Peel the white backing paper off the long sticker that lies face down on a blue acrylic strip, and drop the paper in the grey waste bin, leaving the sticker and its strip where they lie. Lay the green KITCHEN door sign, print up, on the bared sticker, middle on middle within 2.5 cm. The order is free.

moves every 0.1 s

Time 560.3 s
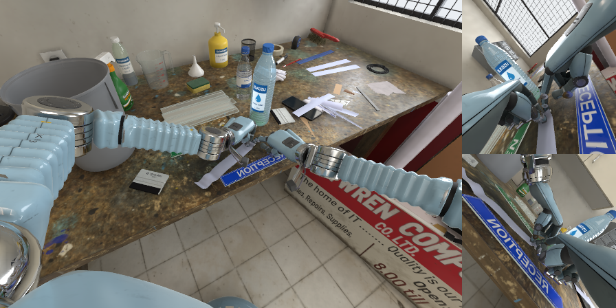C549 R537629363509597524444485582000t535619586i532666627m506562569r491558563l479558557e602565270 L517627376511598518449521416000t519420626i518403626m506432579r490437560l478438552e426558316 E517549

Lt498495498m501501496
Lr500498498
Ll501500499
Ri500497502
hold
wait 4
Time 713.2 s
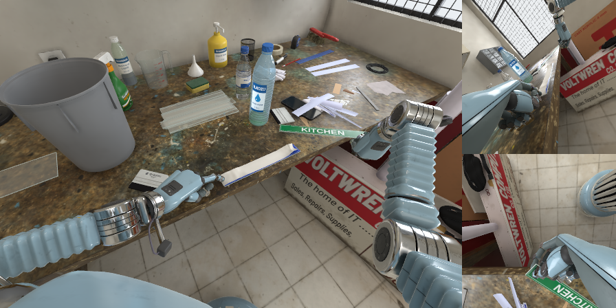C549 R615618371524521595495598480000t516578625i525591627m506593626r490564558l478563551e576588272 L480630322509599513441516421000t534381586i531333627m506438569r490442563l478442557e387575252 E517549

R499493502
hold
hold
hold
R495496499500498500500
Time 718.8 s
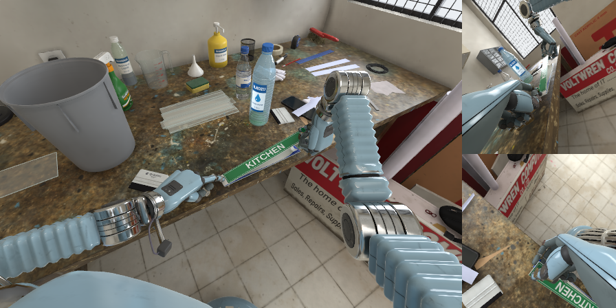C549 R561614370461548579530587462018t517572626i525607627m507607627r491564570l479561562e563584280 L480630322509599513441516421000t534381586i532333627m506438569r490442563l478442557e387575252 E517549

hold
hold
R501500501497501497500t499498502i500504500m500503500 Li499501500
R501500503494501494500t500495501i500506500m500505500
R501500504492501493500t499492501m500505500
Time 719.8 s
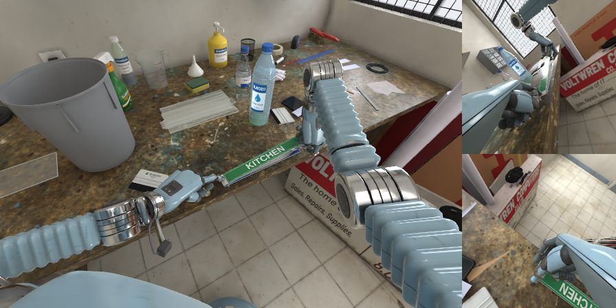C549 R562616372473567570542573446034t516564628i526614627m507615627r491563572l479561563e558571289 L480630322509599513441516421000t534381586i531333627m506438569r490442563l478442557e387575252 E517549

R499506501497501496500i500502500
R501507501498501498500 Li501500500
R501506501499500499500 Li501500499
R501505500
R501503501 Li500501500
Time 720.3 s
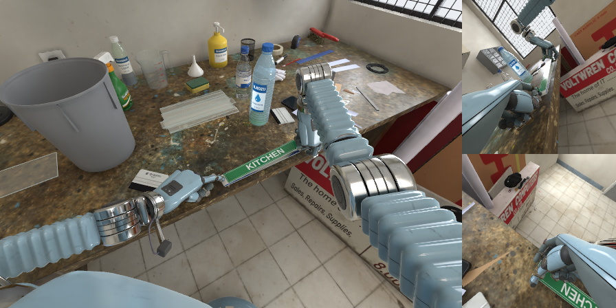C549 R562620373477571567545568443038t516562627i526616627m507616627r491563572l479561563e556568291 L480630322509599513441516421000t534381586i532333627m506438569r490442563l478442557e387575252 E517549

R502501501
R501501500
R501501500
Rm500501500
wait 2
R501500501m500502500 Li499500501
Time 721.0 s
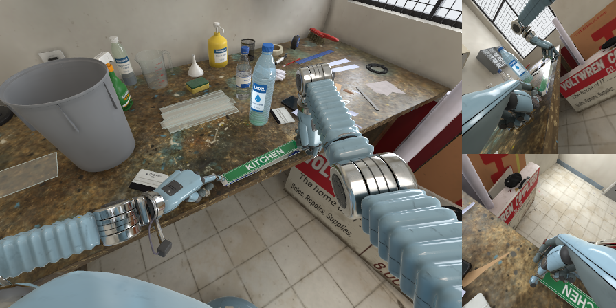C549 R563620373477571567545568443038t516562627i526616627m507615627r491563572l479561563e556568292 L480630322509599513441516421000t534381586i532333627m506438569r490442563l478442557e388575252 E517549

R502499501
R504498502
R504499502
R503499502 Li500500499
R503499501m500499500
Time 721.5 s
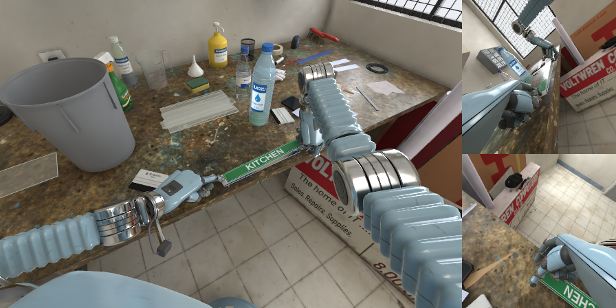C549 R564620374477571567545568443039t516562627i526616627m507617627r491563572l479561563e556566292 L480630322509599513441516421000t534381586i531333627m506438569r490442563l478442557e387575252 E517549

R504499501 Li500501500
R504500501
R504500502 Li500500501
R504499502501500500500
R506497501502500501500
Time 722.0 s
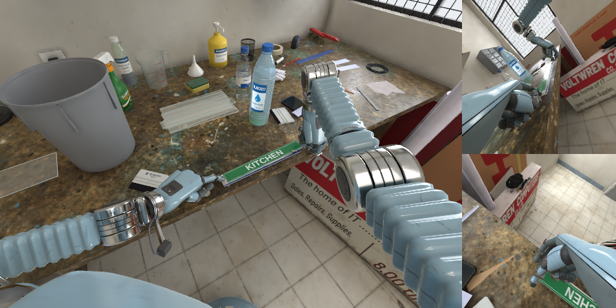C549 R566620375477571567545569443038t516562627i526616627m507616627r491563572l479561563e557565293 L480630322509599513441516421000t534381586i532333627m506438569r490442563l478442557e388575252 E517549

R508496500503499502500 Li501500500
R509495500504499503500 Li501500499
R508494498505499503500 Li501499499
R506495498 Li500501500
hold
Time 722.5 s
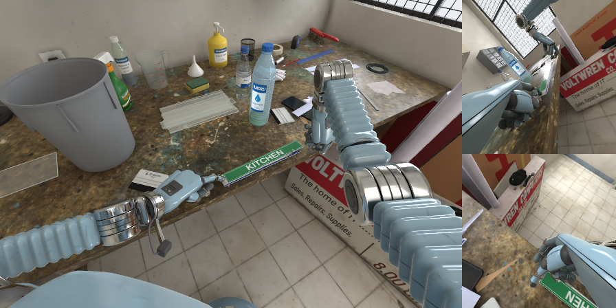C549 R570617375474565571543574449038t516562627i526616627m507616627r491563572l479561563e562570289 L480630322509599513441516421000t534381586i532332626m506438569r490442563l478442557e387575252 E517549

hold
hold
R501496496501493497500e508508493
R503492493502486494500
R504492491502483492500
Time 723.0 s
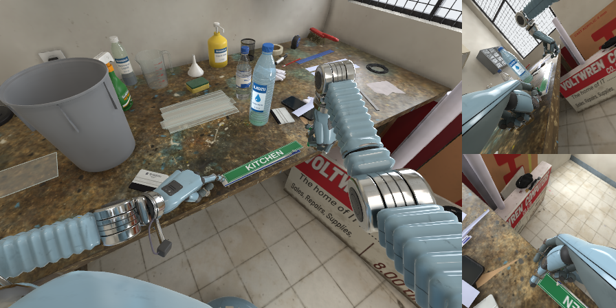C549 R571615373469565569552573454038t516562627i526616627m507616627r491563572l479561563e565573287 L480630322509599513441516421000t534381586i532333627m506438569r490442563l478442557e387575252 E517549

R502492491502483492500 Li499500501
R501492492503483493500e518512486
R500493492502483493500e521509487
R499494491502483493500e517509487 Li500500499
R497494491502483493500e514509487 Li500499499
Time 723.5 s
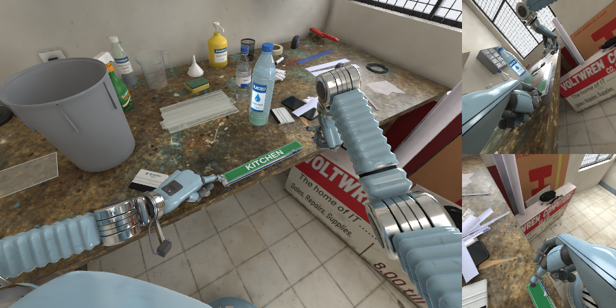C549 R570612368458568560573565478038t516562627i526616627m507616627r491563572l479561563e573580280 L480630322509599513441516421000t534381586i531333627m506438569r490442563l478442557e387575252 E517549

R495493491502483493500 Li501500500
R495495491502483493500 Li500501500
R494495492502483493500
R493495492502483492500
R492495491502483492500
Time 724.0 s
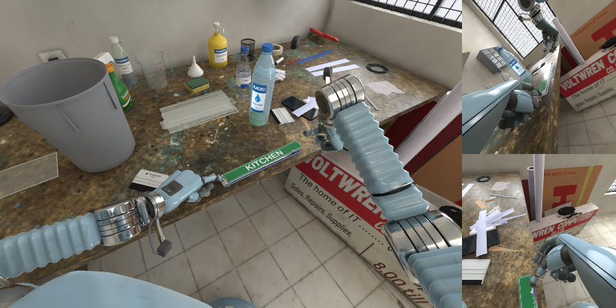C549 R567609363451572548584553506038t516562627i526616627m507616627r491563572l479561563e580584273 L480630322509599513441516421000t534381586i532333627m506438569r490442563l478442557e387575252 E517549

R491496491502483493500
R491497491502483493500
R490496491502483493500t500499500i500502500m500501500
R489497491502483493500
R488498492502483493500t500496500i500504500m500504500e513499491
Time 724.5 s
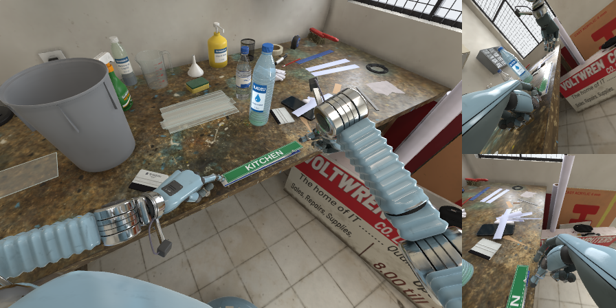C549 R561607357448578535584540536040t516561627i526618627m507617627r491563572l479561563e586586267 L480630322509599513441516421000t534381586i532333627m506438569r490442563l478442557e387575252 E517549

R487498492502483493500
R487498492502483493500t500495500i500504500m500505500
R487499491502483493500 Li500500501
R487500491502483493500t500494500i500504500m500504500
R486500492502483493500m500503500
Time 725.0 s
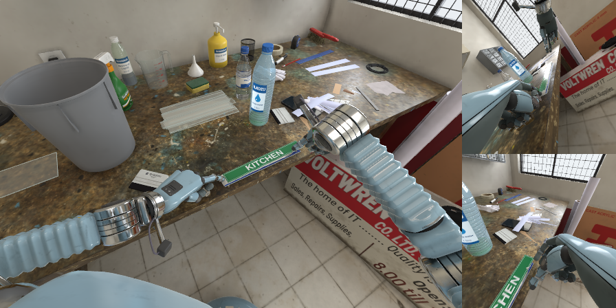C549 R555607353450584523574528561049t516557627i526622627m507623627r491563572l479561563e592586262 L480630322509599513441516421000t534381586i532333627m506438569r490442563l478442557e387575252 E517549

R485500493502483493500t500494500i500505500m500505500
R485501493502483493500
R486501492502483493500t500494500i500505500m500505500
R485502492502483493500m500503500e510494495
R485502493502483493500t500495500i500504500m500504500 Li501501500
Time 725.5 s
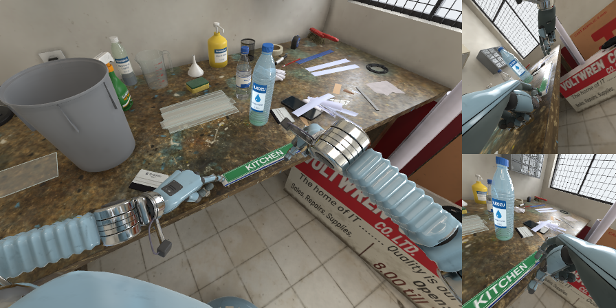C549 R546608348458590510552514584064t516549628i526629627m507630627r491563572l479561563e597584259 L480630322509599513441516421000t534381586i532333627m506438569r490442563l478442557e387575252 E517549

R485503493502483493500i500503500
R485504493502483493500t500495500i500504500m500504500
R486504493502483493500i500503500m500503500
R486504494502483493500t500495500i500505500m500505500
R486505494502483493500
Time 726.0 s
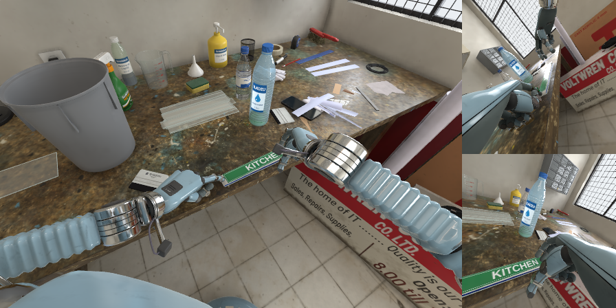C549 R538610344470595502523505597076t516543628i526635627m507635627r491563572l479561563e600582257 L480630322509599513441516421000t534381586i532333627m506438569r490442563l478442557e387575252 E517549

R486506494502483493500t500496499i500504500m500504500
R486506494502483493500 Li499500500
R487506495502483493500m500502500
R488507496502483493500e506490503
R489508496502484493500e506489504
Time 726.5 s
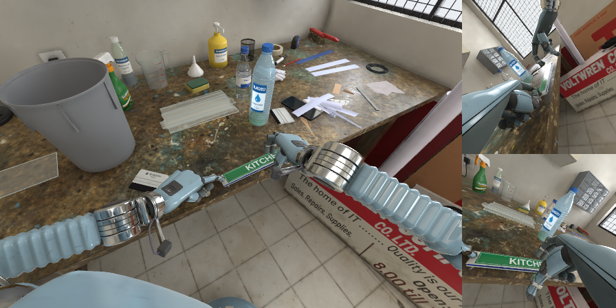C549 R532614341484599498491500600082t516540627i526639627m507639627r491563572l479561563e603578258 L480630322509599513441516421000t534381586i532333627m506438569r490442563l478442557e387575252 E517549

R489508496502484493500
R490509496502483493500
R491510497502483492500
R492510497502484493500
R495511498501490496500
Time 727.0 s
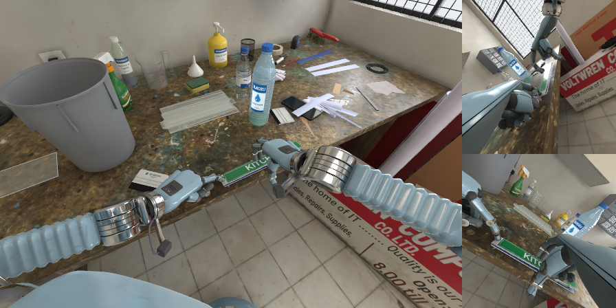C549 R527619339499600499460500592082t516540627i526639627m507639627r491563572l479561563e605573260 L480630322509599513441516421000t534381586i532333627m506438569r490442563l478442557e387575252 E517549

R499513499
R500511499
R500508500 Li500501501
R500506500
R500506500
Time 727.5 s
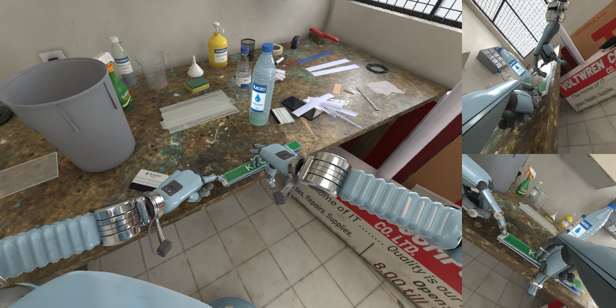C549 R527624339500600500458500591082t516540627i526639627m507639627r491563572l479561563e604575260 L480630322509599513441516421000t534381586i532333627m506438569r490442563l478442557e387575252 E517549

R500507499
R500507499 Li501501500
hold
R501506499
Rm500500501
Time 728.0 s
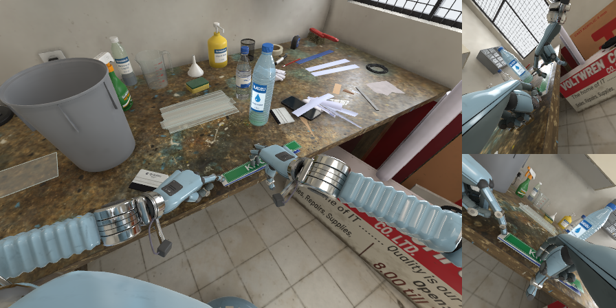C549 R526625339500600501458498591083t516540627i526639627m507640627r491563572l479561563e604576259 L480630322509599513441516421000t534381586i532334627m506438569r490442563l478442557e387575252 E517549

hold
Ri500501501
Rm500500502
L500499500
L499498499
Rm499499501 L498497499i499500500
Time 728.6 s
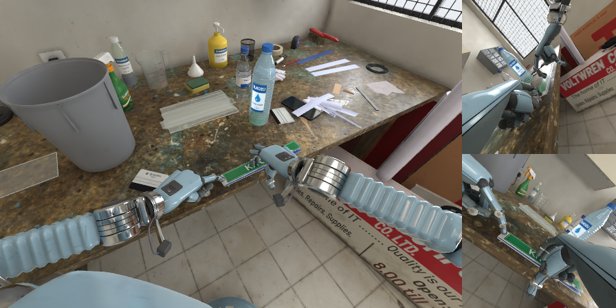C549 R526625339499600502458498591084t516540627i526640628m507640627r491563572l479561563e604576259 L479629322509599513441516421000t534381586i532334627m506438569r490442563l478442557e387575252 E517549

Ri500499500m499498501 L497496499
L496495498
L495495497
Rm500498501 L495494497
L495493497
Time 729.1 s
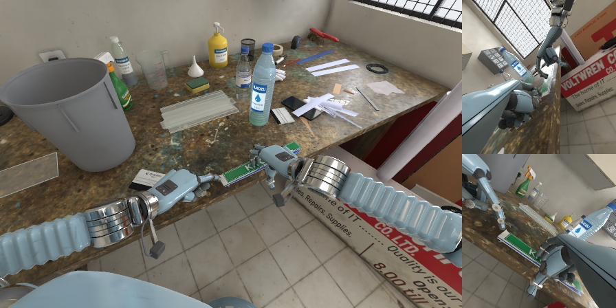C549 R526625339499600502458498591083t516540627i525639628m506640627r491563572l479561563e604576259 L477627321509599513441516421000t534381586i531334627m506438569r490442563l478442557e385571250 E517549

L494493497
Ri500499500 L495494498
Rm500498501
hold
Rm500498501
hold
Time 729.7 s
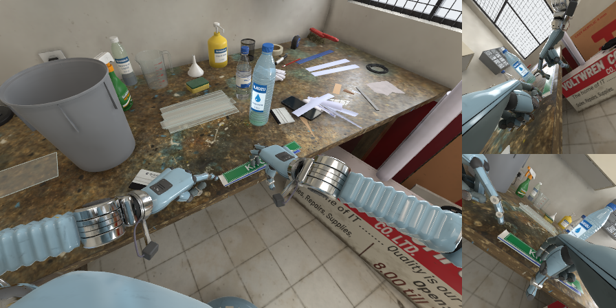C549 R526625339499600501458498591083t516540627i526639627m507640627r491563572l479561563e604576259 L475624320509599513441516421000t534381586i531334627m506438569r490442563l478442557e384568249 E517549

R501503499 L498495506500499500500
R501500499 L494486519499496500500
R500495499 L491478529498494500500
R500490499 L490473533498493500500
R501484499500502500500t500495500i500504500m500504500 L490470533498493500500
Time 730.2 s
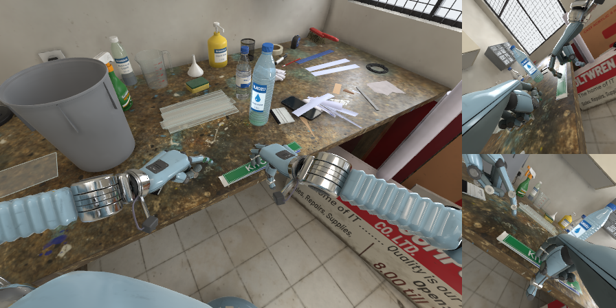C549 R526623339500600500458500591082t516540627i526639627m507638628r491563572l479561563e604575259 L472616330508599512447514416000t534381586i531334627m506438569r490442563l478442557e382561258 E517549

R503477499500505500500m500505499 L489468532498492500500
R506473498500508500500t500493501i500507500m500508499 L489466531499491500500
R509475495500509500500t500494501e505490502 L489463530498491500500e501467522
R513477493500508500500t500494500i500506500m500507500 L488462527498491501500e502462521
R516478492499508500500t500495498m500504500 L488461525498490501500
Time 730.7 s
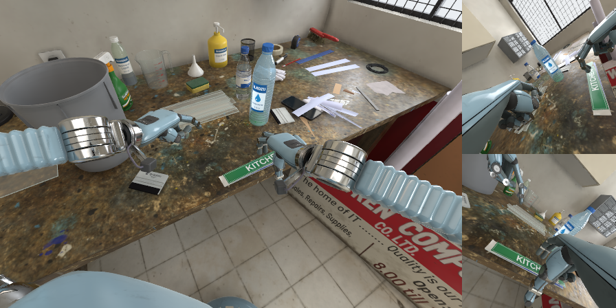C549 R531610337500600500471500596099t516531628i526647628m507647627r491563572l479561563e607570260 L465597347506599508461510408000t534381586i531334627m506438569r490442563l478442557e383544271 E517549

R519480490499508500500t500492498i500506500m500506500 L487460522498490500500
R522482488500507499500 L486460519498490500500
R525483486500507499500t500494500i500505500m500505500 L484461517497490501500
R527485485500507500500 L484461514497489501500
R529487485500507500500 L481462511498489500500
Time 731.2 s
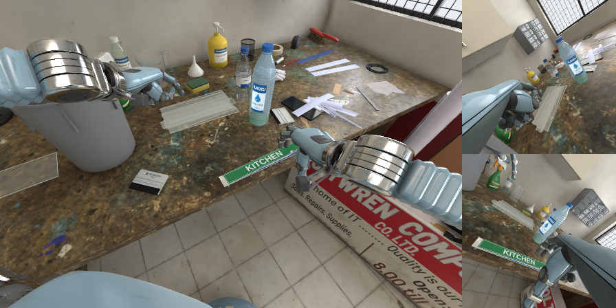C549 R543600330500600500484500599108t516523627i526655628m507655628r491563572l479561563e614564253 L457575357504600504480505402000t534381586i531334627m506438569r490442563l478442557e385525275 E517549

R531489484499507500500 L478463508498489500500
R532489483499507500500t500498499 L476466505497489501500
R533491483500506500500 L473468504497489501500
R533492483500506500500 L470471502497490501500
R532493483500506500500t500501500e513475468 L467474500498490501500
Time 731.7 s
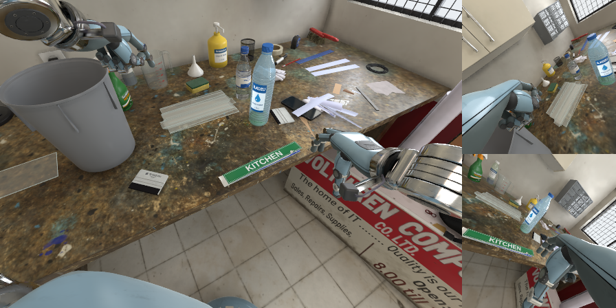C549 R559595322500600500496500600108t516522626i526655628m507655627r491563572l479561563e623555236 L445558360504600500499500400000t534381586i531334627m506438569r490442563l478442557e384523273 E517549

R529494484499505499500 L463478499498489501500
R526495486499504499500 L459482499497489501500
R520497490500503500500 L457485499497490501500
R510499495 L455489498497490501500
L452493498497490501500
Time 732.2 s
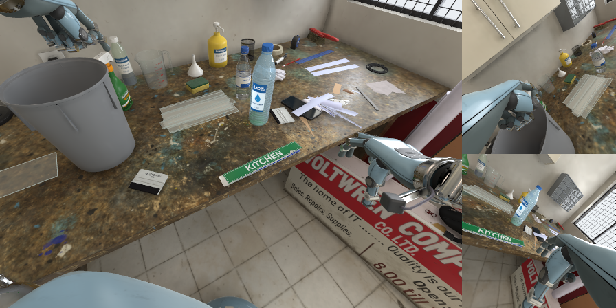C549 R573592315500600500504500600108t516523627i526655628m507655627r491563572l479561563e626544223 L422546359504600496519495402000t534381586i531334627m506438569r490442563l478442557e383531271 E517549

L450496499498491501500
L449499499498491501500e497512493
L449502499498492501500e498508493
L450504499498492502500e498508493
L451506500498493502500e498507494
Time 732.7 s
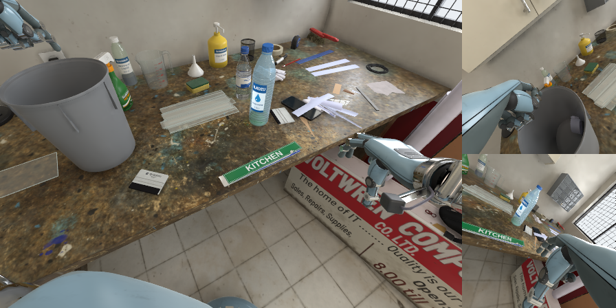C549 R573593315500600500504500600108t516523627i526655628m507655627r491563572l479561563e626545224 L395546358505600492534491406000t534381586i531334627m506438569r490442563l478442557e381537267 E517549

L461506500498494501500
L479503500
hold
L501500500
hold
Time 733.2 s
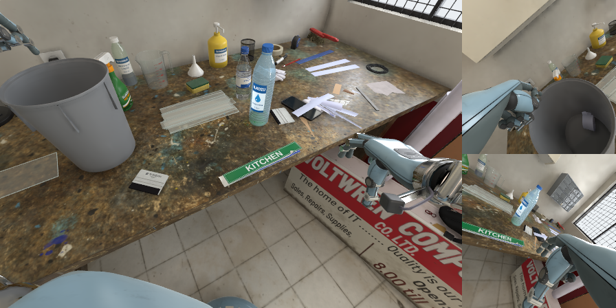C549 R573593315500600500504500600108t516523627i526655628m507655627r491563572l479561563e626545224 L385547358505599491539490408000t534381586i531334627m506438569r490442563l478442557e381539266 E517549

L505501499500501501500
L517500497501503501500
L531499496501506500500
L543498494501508500500
L550498493501510500500
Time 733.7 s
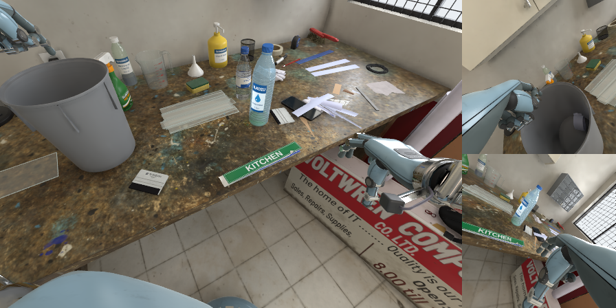C549 R573593315500600500504500600108t516523627i526655628m507655627r491563572l479561563e626545224 L397547357503600492532491405000t534381586i531334627m506438569r490442563l478442557e381539267 E517549

L552498493501511500500
L553498492501511500500
L554498492501510499500e502484505
L554499492501510499500
L553499492501511499500
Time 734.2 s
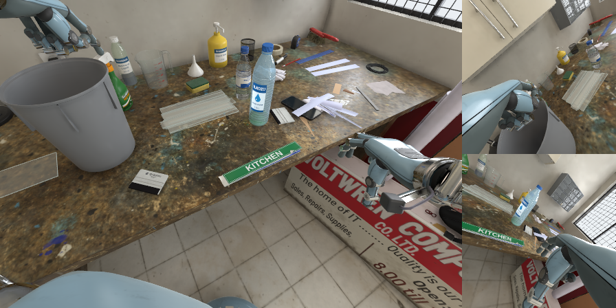C549 R573592315500600500504500600108t516523627i526655628m507655627r491563572l479561563e626545224 L426546353501600494513494401000t534381586i531334627m506438569r490442563l478442557e382532270 E517549

L549498493501510499500
L544498494501509499500
L537498495501507499500
L528499496500506499500
L519499497500504499500
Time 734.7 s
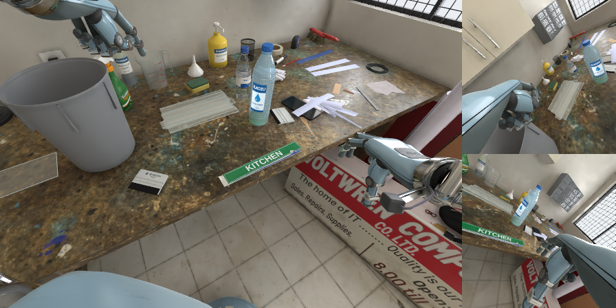C549 R572592315500600500504500600108t516523627i526655628m507655627r491563572l479561563e626545224 L447546350500600495498495400000t534381586i531334627m506438569r490442563l478442557e385519273 E517549

hold
L502499500
hold
hold
L500500500
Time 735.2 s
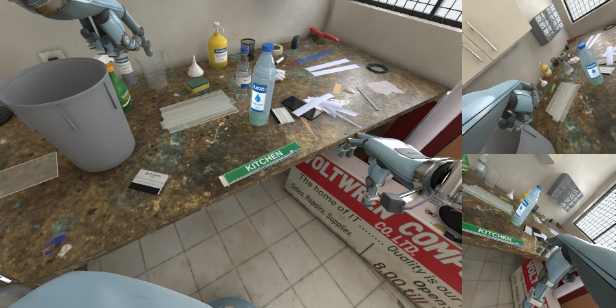C549 R573592315500600500504500600108t516523627i526655628m507655627r491563572l479561563e626545224 L450546349501600495497495400000t534381586i531334627m506438569r490442563l478442557e386517273 E517549

hold
hold
hold
hold
hold
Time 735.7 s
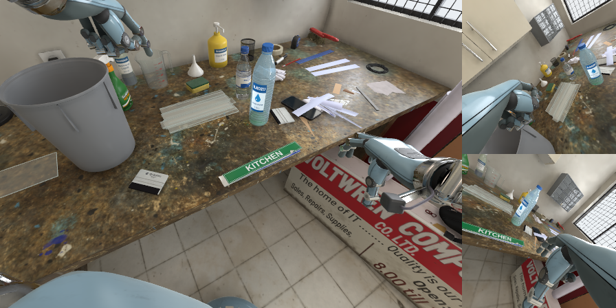C549 R573592315500600500504500600108t516523627i526655628m507655627r491563572l479561563e626545224 L450546349501600495497495400000t534381586i531334627m506438569r490442563l478442557e386517273 E517549

done
